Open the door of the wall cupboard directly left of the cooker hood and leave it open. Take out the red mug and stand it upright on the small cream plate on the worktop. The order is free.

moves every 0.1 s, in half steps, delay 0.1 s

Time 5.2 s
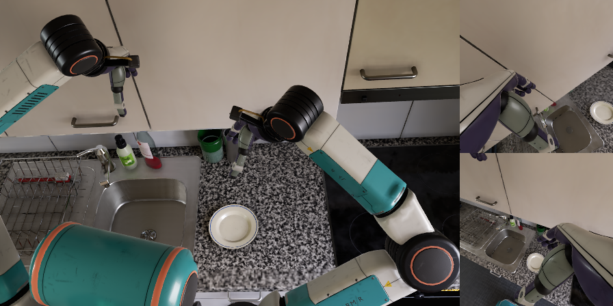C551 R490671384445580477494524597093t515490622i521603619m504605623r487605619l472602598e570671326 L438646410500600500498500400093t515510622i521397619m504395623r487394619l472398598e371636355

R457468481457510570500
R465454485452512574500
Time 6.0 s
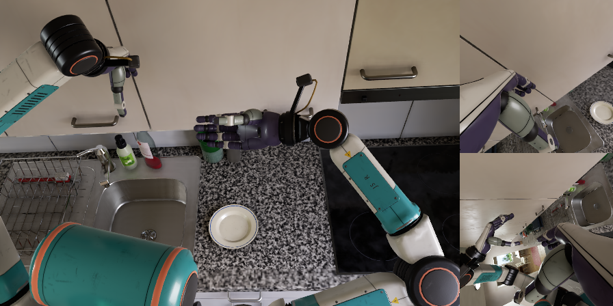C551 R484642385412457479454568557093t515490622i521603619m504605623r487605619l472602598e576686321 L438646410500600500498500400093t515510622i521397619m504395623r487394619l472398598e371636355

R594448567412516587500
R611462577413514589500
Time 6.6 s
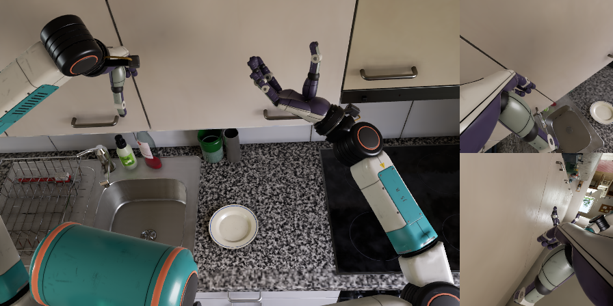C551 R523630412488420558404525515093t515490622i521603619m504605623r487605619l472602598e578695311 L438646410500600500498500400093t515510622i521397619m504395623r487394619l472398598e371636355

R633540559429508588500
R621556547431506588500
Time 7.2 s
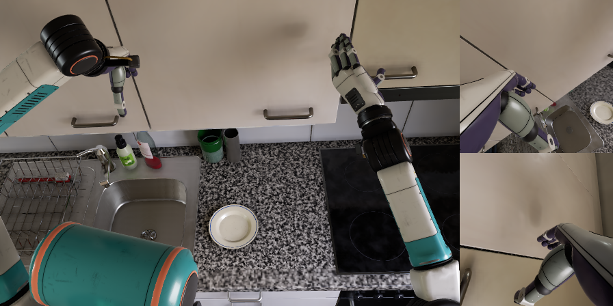C551 R561652428537502593420449533093t515490622i521603619m504605623r487605619l472602598e579698305 L438645410500600500498500400093t515510622i521397619m504395623r487394619l472398598e371636355

R534582488444498574500e498488478
R524588481437498580500e498486478
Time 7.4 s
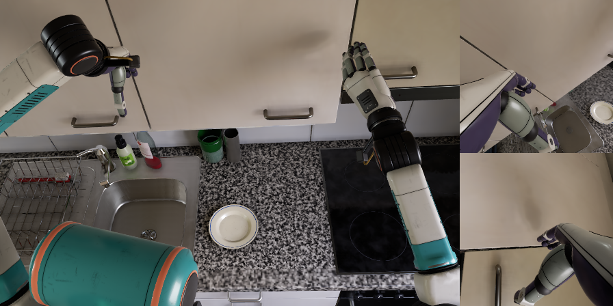C551 R566663427531532589437436545093t515490622i521603619m504605623r487605619l472602598e579697302 L438646410500600500498500400093t515510622i521397619m504395623r487394619l472398598e370636355

R512578470440496577500e496486478
R503558466454496559500e498490478
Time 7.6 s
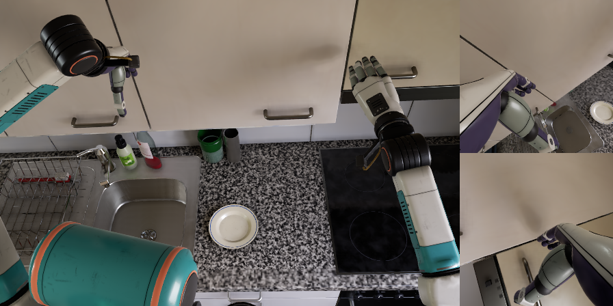C551 R568672425520555581453433557093t515490622i521603619m504605623r487605619l472602598e579696300 L438645410500600500498500400093t515510622i521397619m504395623r487394619l472398598e370636355

R499546465462494544500e498490484
R500536463468494534500
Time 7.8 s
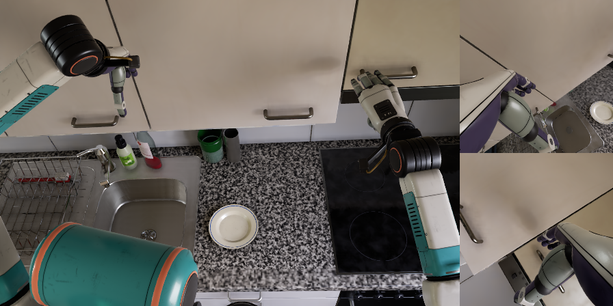C551 R567678421506569572465434567093t515490622i521603619m504605623r487605619l472602598e579695298 L438646410500600500499500400093t515510622i521397619m504395623r487394619l472398598e371636355

R504530462476494525500
R508524462483494519500
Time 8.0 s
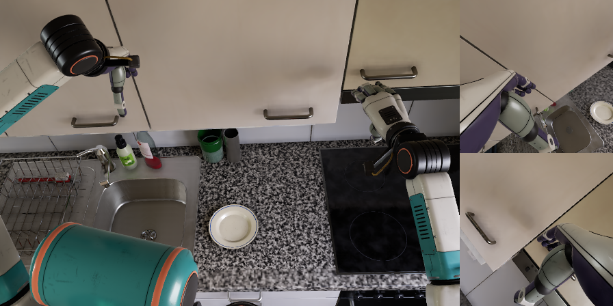C551 R567682417496577564471438573093t515490622i521603619m504605623r487605619l472602598e579694296 L438646410500600500499500400093t515510622i521397619m504395623r487394619l472398598e371636355

R509520466487492514500
R510516470490494509500
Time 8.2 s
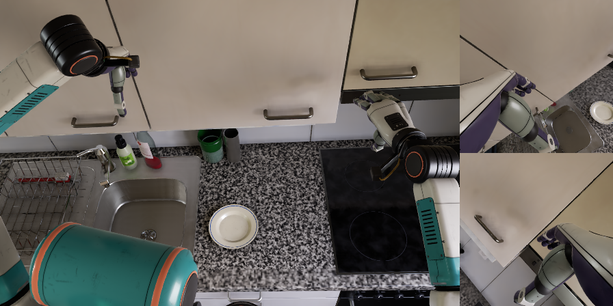C551 R568685412489580559473440576093t515490622i521603619m504605623r487605619l472602598e578693293 L438645410500600500498500400093t515510622i521397619m504395623r487394619l472398598e371636355

R509512475493494506500
R509508479495496505500
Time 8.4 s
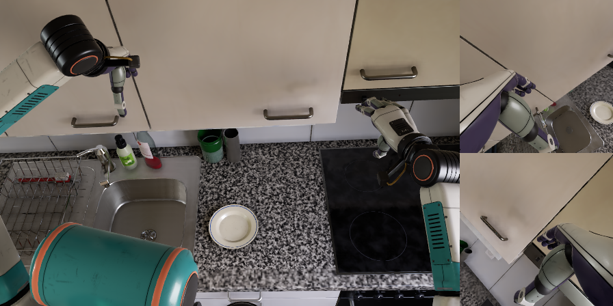C551 R569687409485581556473442577093t515490622i521603619m504605623r487605619l472602598e578693290 L438645410500600500498500400093t515510622i521397619m504395623r487394619l472398598e371636355

R507506481497496505500
R506504486
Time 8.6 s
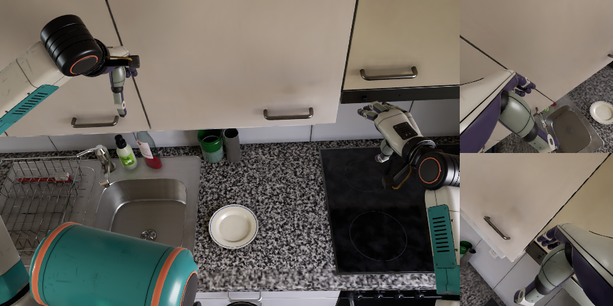C551 R569687407483582555473442577093t515490622i521603619m504605623r487605619l472602598e578693289 L438646410500600500498500400093t515510622i521397619m504395623r487394619l472398598e371636355

R504502493
R501500496498500501500
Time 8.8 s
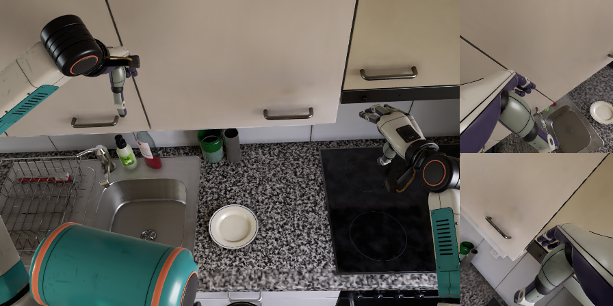C551 R570688406482582555473442577093t515490622i521603619m504605623r487605619l472602598e577693287 L438645410500600500498500400093t515510622i521397619m504395623r487394619l472398598e371636355

hold
hold
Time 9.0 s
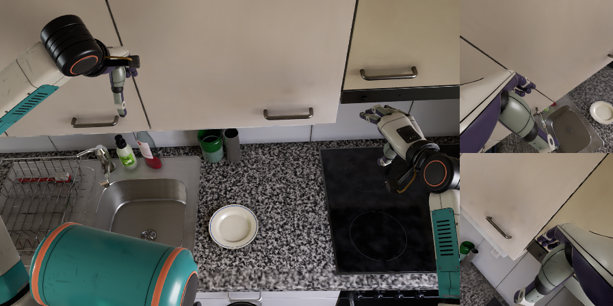C551 R570688405481582554473443577093t515490622i521603619m504605623r487605619l472602598e577693287 L438646410500600500498500400093t515510622i521397619m504395623r487394619l472398598e371636355

L511508501503502497500t500499500i500501500m500501500r500501500
L526516503509502493500t500496500i500504501m500504500r500504500l500503502
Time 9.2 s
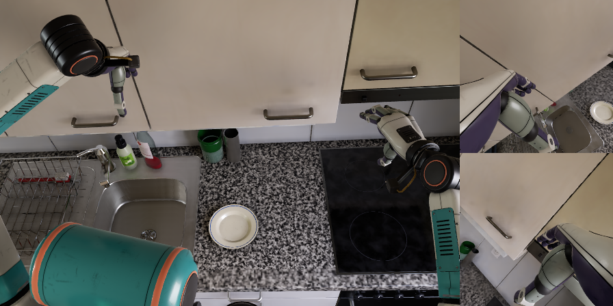C551 R570688405481582554473443578093t515490622i521603619m504605623r487605619l472602598e577693287 L439646410501600501498501400093t515510622i521397619m504395623r487395619l472398598e370636355

L544528509516504489500t500493500i500506502m500507500r500507500l500505503
L557540511521506486500t500490500i500508503m500510500r500510500l500507504
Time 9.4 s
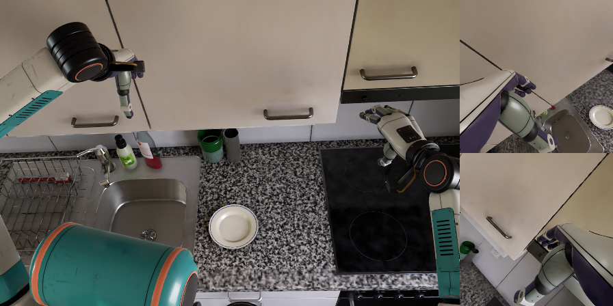C551 R570688405481582554473443578093t515490622i521603619m504605623r487605619l472602598e577693287 L442648411503600504497505400093t515507622i521399620m504397623r488397620l472400599e370637356

R500500500 L568550514524508483500t500489500i500507502m500511500r500511500l501508504
L577554516526510482500t500489500i500507502m500511500r500511500l501509504e503516520
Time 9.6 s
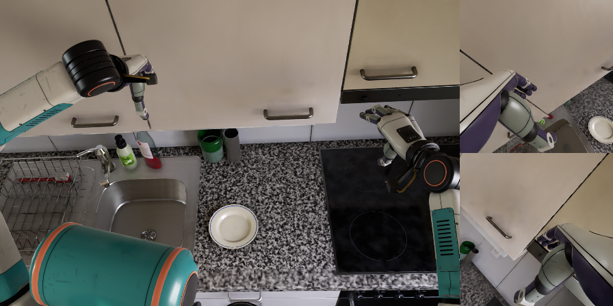C551 R570688405481582554473443578093t515490622i521603619m504605623r487605619l472602598e577693287 L449653413509599513495513401082t515501622i521404621m504404623r488404620l472405602e370638357

L580556517528510482500t500489500i500508501m500511500r500511500l501509503e510514520
L580556517530508479500t500490500i500510501m500511500r500511500l500510503
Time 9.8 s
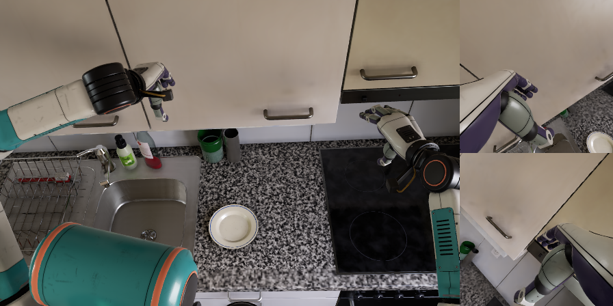C551 R570688406481582554473443578093t515490622i521603619m504605623r487605619l472602598e577693287 L458659415516596522493524403070t515495622i521408622m504411623r488410620l472410604e370640360

L580558517530508479500t500493500i500511501m500511500r500511500l500510503
L580558517528510480500t500494500i500511500m500511500r500511500l500508502
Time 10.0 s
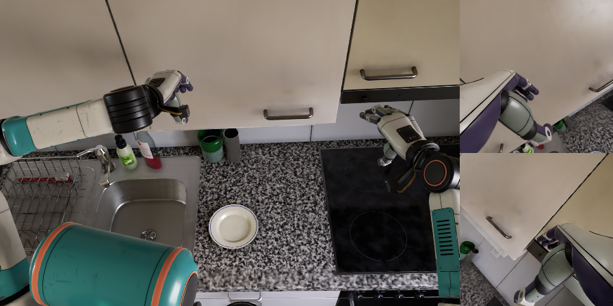C551 R570688406481582554473443578093t515490622i521603619m504605623r487605619l472602598e577692287 L467665417524592532492535407057t515488622i521415623m504417623r488417620l472416606e372642362

L581556517528510480500t500495500i500511500m500512500r500511500l500508501
L580558517528510482500t500494500i500508500m500508500r500506500l500509501e548530537
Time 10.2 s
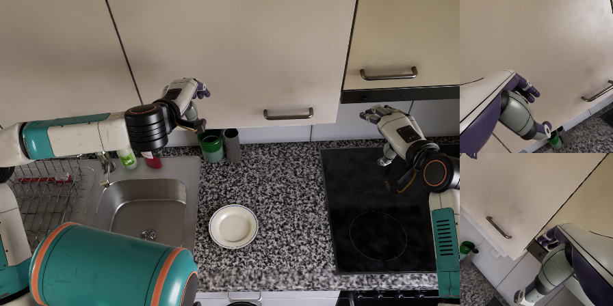C551 R570688406481582554473443578093t515490622i521603619m504605623r487605619l472602598e577692287 L476671420532586540492545411047t515485622i521422623m504424623r488424620l472422607e375645366

L580558517530510481500t500493500i500506500m500505500r500506500l500505501e554536539
L580558517530508479500t500493500i500506500m500503500r500504500l500505500e560548544
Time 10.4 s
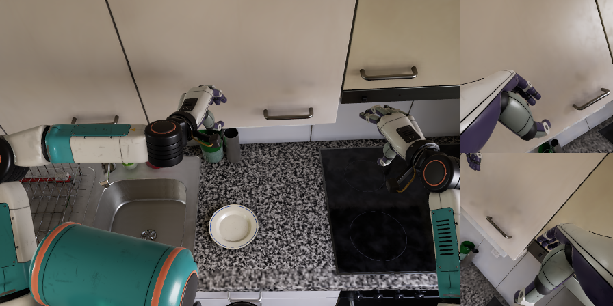C551 R570688406481582554473443578093t515490622i521603619m504605623r487605619l472602598e577692287 L485677422538579548491555417038t515482622i521427623m504430623r488429620l472427608e381648370

L580558517528508480500t500492500i500505500e565560546
L580558519528510480500t500495500i500504500m500502500e568568543
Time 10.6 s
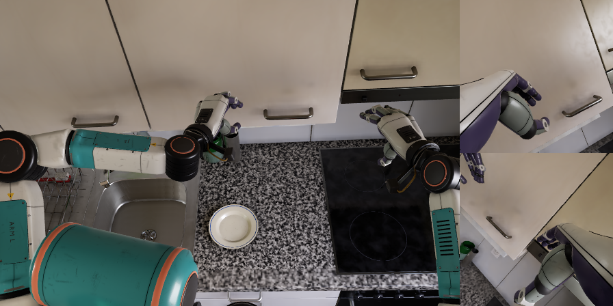C551 R570688405481582554473443578093t515490622i521603619m504605623r487605619l472602598e577692287 L494684424546570554494564423031t515477622i521430623m504432623r488432620l472430608e387653375

L578556520528510480500t500499500e568572537
L572554521524508483500t500494498i500504499m500502499e568570529
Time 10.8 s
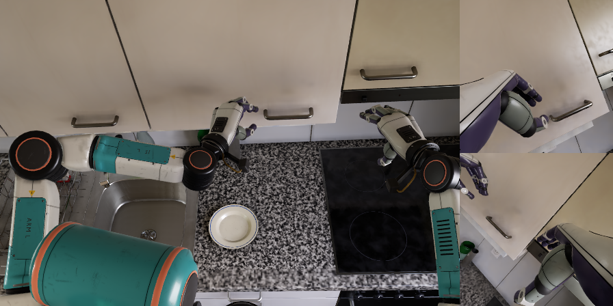C551 R570688406481582554473443578093t515490622i521603619m504605623r487605619l472602598e577692287 L504690427553561559495571430026t515474622i521433623m504433623r488432620l472431608e395660379

L559546527518504489500t500498500i500500499m500500499e556570524
L548538532511502495500i500499500m500499500e541576522
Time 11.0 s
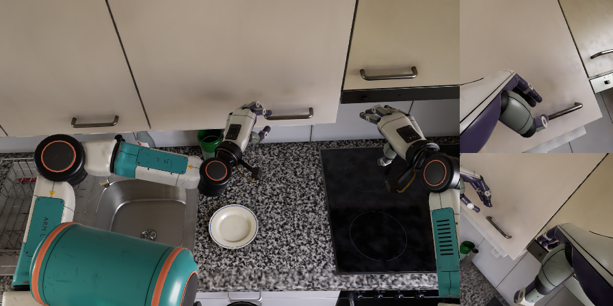C551 R570688406481582554473443578093t515490622i521603619m504605623r487605619l472602598e577692287 L512695429557553562498577436023t515472622i521435623m504434623r488432620l472431608e402668383

L534530534m500499501e526572518
L525522530t500499500i500498501m500500501r500503500l500503500e522562513
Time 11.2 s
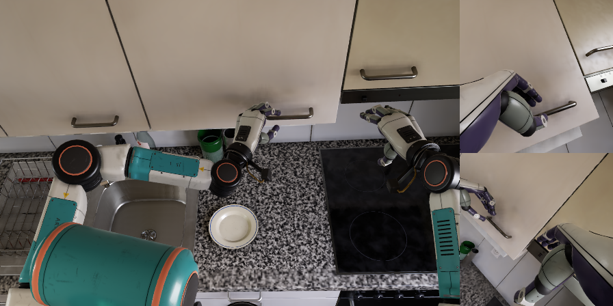C551 R570688406481582554473443578093t515490622i521603619m504605623r487605619l472602598e577692287 L517699433558551563498579439024t515472622i521433623m504433622r488432620l472431608e407676385

L519516524t500495500i500503500m500504500r500506500l500506500e515550508
L515514517t500494500i500506500m500506500l500506500e514536504
